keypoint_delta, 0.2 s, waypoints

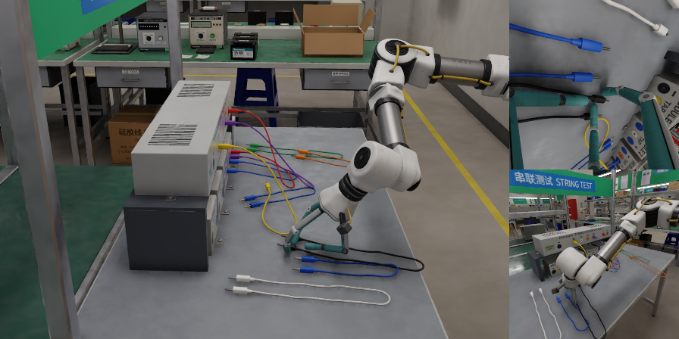R 92 673 1101, -52 82 24, -74 -57 35, 25, tips 0 -16 168, 17 10 199, -18 10 199. Base. Camera 1460, 0 40 92, 100 0 0

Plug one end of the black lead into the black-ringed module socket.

R500500500489491505511508495t500500500i488493496m512493496 B500500500
